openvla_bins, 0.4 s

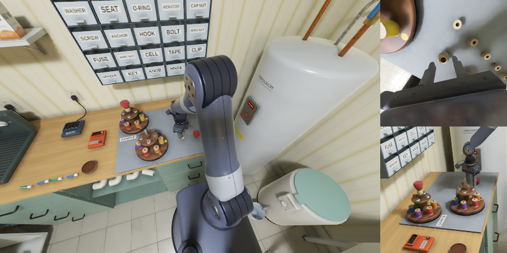R -52 44 779, 0 62 78, 31 -74 59, 44. Base. Camera 700, 1 -62 -78

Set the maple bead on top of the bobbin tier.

128 143 147 128 128 128 101 128 128 128
